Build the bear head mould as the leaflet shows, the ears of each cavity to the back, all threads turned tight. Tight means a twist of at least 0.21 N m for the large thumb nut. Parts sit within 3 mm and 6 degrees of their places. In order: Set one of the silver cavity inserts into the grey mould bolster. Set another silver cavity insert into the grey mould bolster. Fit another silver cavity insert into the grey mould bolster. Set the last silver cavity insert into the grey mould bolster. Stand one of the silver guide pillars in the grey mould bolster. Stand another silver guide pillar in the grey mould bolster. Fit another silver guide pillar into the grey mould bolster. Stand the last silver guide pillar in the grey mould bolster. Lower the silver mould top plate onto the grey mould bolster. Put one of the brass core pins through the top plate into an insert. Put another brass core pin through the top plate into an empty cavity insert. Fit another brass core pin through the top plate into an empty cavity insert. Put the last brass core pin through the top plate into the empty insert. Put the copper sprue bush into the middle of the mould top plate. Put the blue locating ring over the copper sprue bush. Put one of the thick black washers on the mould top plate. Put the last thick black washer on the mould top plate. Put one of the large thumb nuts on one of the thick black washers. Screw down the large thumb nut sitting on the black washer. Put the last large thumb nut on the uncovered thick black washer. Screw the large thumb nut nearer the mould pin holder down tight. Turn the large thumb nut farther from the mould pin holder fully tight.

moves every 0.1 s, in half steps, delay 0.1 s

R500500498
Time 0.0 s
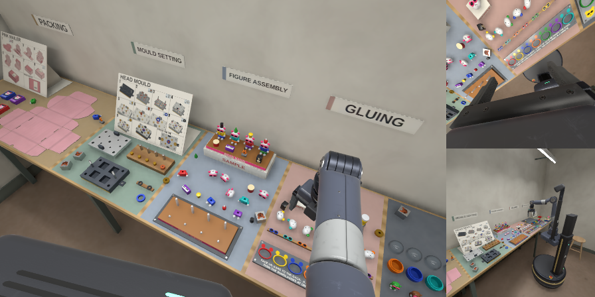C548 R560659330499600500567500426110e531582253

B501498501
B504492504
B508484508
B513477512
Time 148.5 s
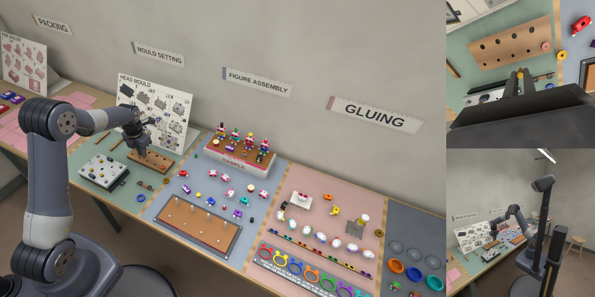C548 R410706431500600500589500455014e396599365

R383498472
R389500474
R409508478
R432520482
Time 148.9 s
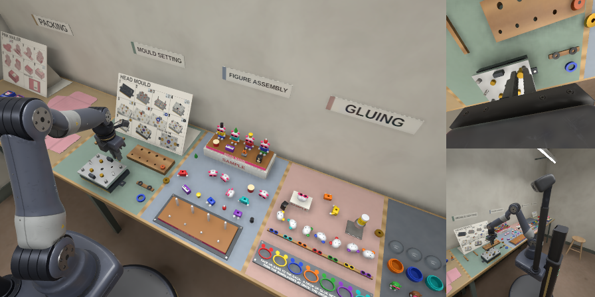C548 R385706425500600500589500455014e385595360

R460524488
R483524494
R497514497
R500504498
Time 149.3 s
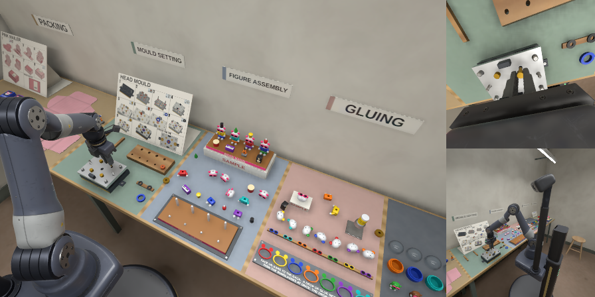C548 R377712423499600499589500454014e380595361

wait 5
R500500498
R500504498500500502500
R500508498
R502510499
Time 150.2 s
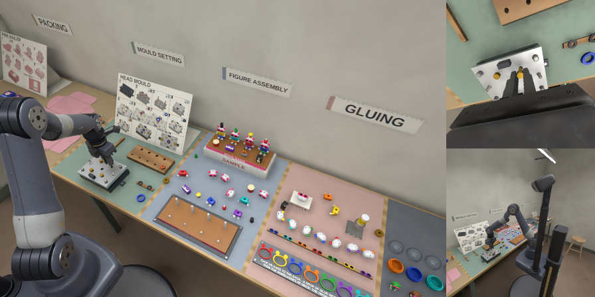C548 R377712423499600499589501454014e380596362

R501514496
R500518498
R500520498
R500518498
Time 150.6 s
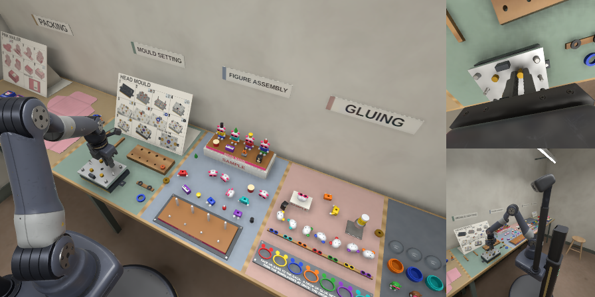C548 R377716423499600499589501454014e380597364

hold
R500502498
hold
hold
R500498498
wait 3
R500500498500500500510
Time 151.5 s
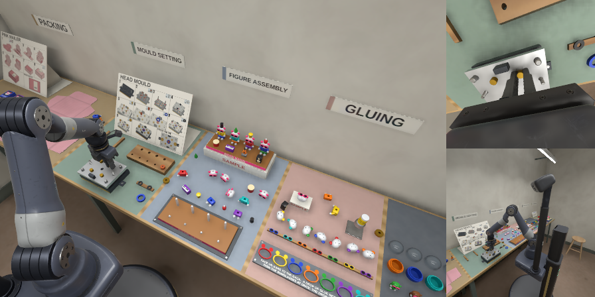C548 R377718423499600499589501454014e380598365

hold
hold
hold
R502494499
R502486499
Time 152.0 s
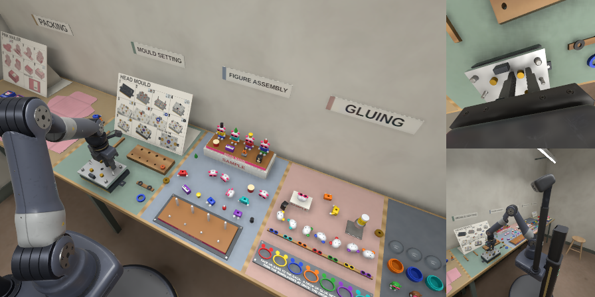C548 R377718423499600499589501454024e380598365

R506474499
R516462500
R534462502
R561478504
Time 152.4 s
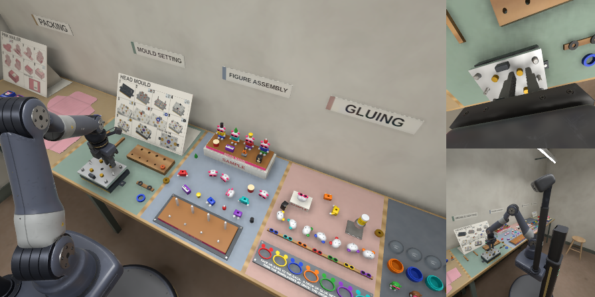C548 R379713423499600499589501455024e381596363

R583492505
R601498507
R613500508500500498517
R617500507
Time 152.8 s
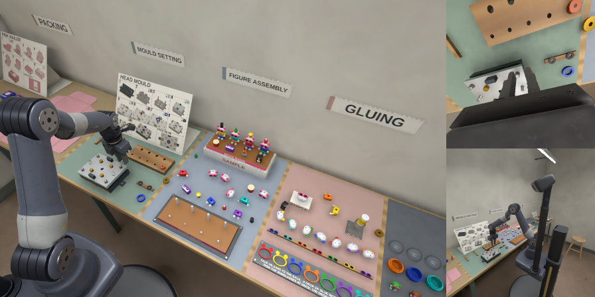C548 R396710425498600499589501455024e389596362

R613502508
R607506509
R593518506
R569536504
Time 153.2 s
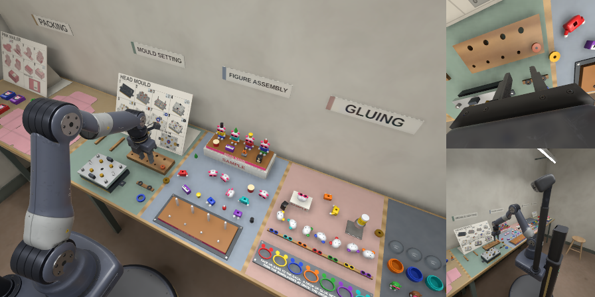C548 R421711427499600499589501455041e401600365

R545546502
R520536501
R506520499
hold
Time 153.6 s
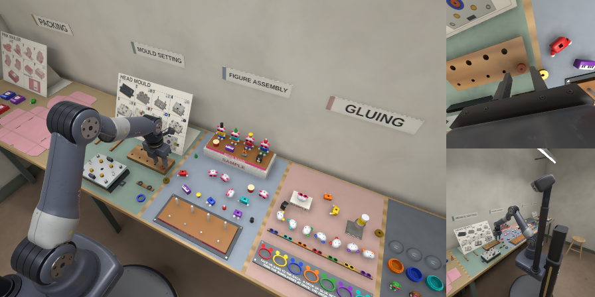C548 R432719428499600499589501455041e407606369

hold
hold
hold
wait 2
R500506498
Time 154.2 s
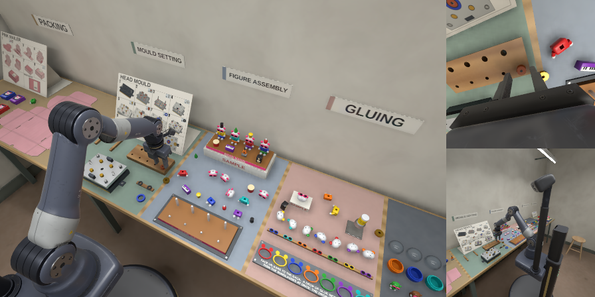C548 R432720428499600500589500455041e408606370

R503514497
R503518497
R502516499
R500512498
